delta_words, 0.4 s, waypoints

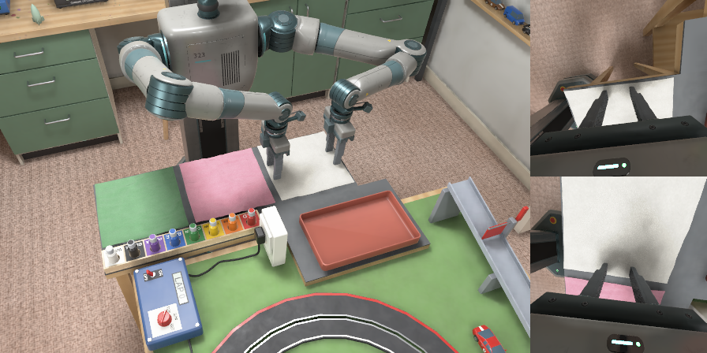R 43 1115 1025, 0 100 0, 33 0 -94, 52. L 243 1116 1094, -1 100 1, 33 1 -94, 51. Camera 1130, 1 75 66, 100 -1 0

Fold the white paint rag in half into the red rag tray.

R down 5 tipaway 0 L down 3
